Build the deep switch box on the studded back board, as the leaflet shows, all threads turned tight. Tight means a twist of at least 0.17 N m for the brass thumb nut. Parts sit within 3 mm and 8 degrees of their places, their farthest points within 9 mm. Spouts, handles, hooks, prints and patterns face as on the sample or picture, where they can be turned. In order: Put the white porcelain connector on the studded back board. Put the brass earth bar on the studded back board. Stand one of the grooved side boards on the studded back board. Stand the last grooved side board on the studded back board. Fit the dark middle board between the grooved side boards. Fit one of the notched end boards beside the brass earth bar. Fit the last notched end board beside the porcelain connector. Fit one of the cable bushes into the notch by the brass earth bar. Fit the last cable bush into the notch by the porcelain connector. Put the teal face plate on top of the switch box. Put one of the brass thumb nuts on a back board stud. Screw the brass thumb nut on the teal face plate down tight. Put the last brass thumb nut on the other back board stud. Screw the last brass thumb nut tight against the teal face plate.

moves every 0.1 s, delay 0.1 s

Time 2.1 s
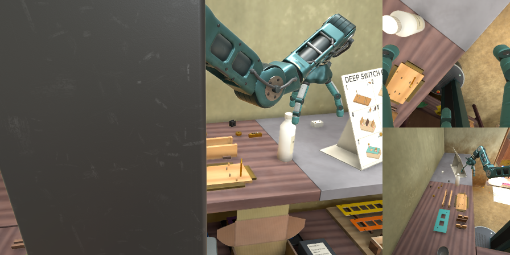C523 R586577457502600500527499404148t500416653i573542653m427542653e537542408

hold
R497500496502500498500t500506500i495497500m505497500
R491500491505500495500t500512500i490494500m510494500
R482500481509500492500t500511500i490494500m510494500
R473500472511500490500t500509500i491495500m509495500
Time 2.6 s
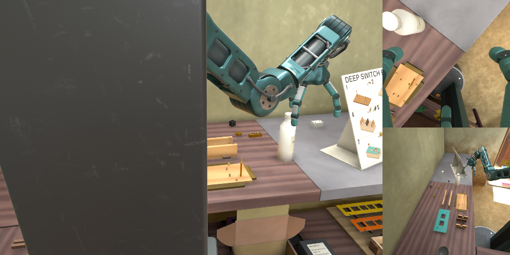C523 R584577455508600504527502404134t500424653i565538653m435538653e534547406

R467501465512500490500t500506500i491495500m509495500
R464500462511500491500t500505500i491495500m509495500
R467500465509500492500t500505500i491495500m509495500
R476501475505500496500t500507500i491495500m509495500
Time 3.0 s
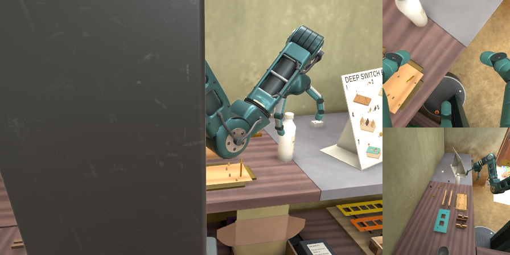C523 R568577443524595519528512405113t500433653i555532653m445532653e516564393

R486501486502500499500t500508500i490495500m509495500
R495501495t500508500i490494500m510494500
Rt500508500i490494500m510494500
Rt500508500i490494500m510494500
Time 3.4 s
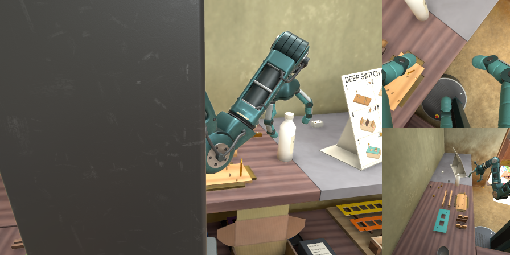C523 R562577438527594522528514405090t500442653i544525653m456525653e507569387

Rt500508500i490494500m510494500
Rt500508500i489494500m511494500
Rt500511500i489494500m511494500 B501500499
Rt500512500i489494500m511494500 B502500498
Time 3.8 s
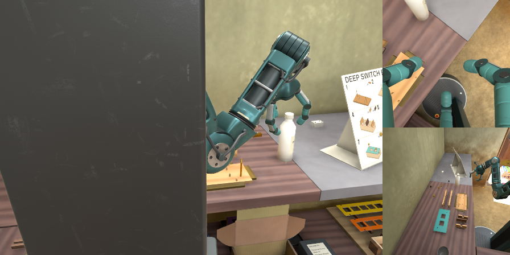C523 R563577438527594521528514405065t500452653i532518653m468519653e508569387

R500500500t500512500i495497500m505497500 B504500497
Rt500513499i496497499m505497499 B505500495
Rt500507499i497498499 B506500494
Rt500509497i486492494m515492494 B507500493
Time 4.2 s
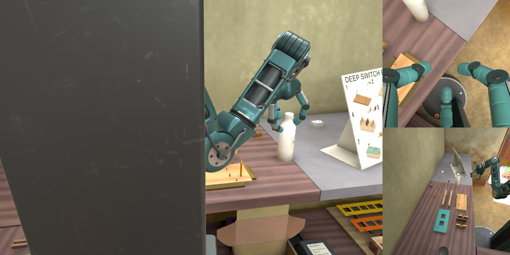C523 R564577439527594521527513405043t500467653i524514653m476514653e508569388

Rt500502500i499499500m501500500 B509500493
Rt500503501 B509500492
Rt500501502 B510500491
Rt500506498i493496497m507496497 B510500491
